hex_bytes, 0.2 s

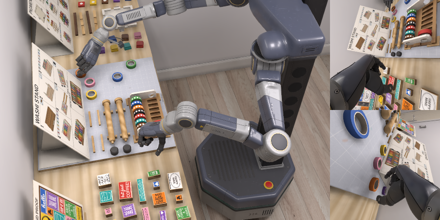R -399 1417 1437, -73 69 -2, 2 -1 -100, 40, tips 15 9 124, 15 84 126, 7 43 74, -10 40 66, -21 39 60. L -76 1314 928, -19 94 -29, 83 0 -55, 34, tips 15 -13 124, 15 -80 126, 6 -44 74, -10 -40 66, -21 -39 60. Base. Camera 1476, -1 77 64, 100 2 0

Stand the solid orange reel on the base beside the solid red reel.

8588028607FC8047FB952800800800800800800800800800800800800800800800800800800800800800A62800800800800800800800800800800800800800800800800800800
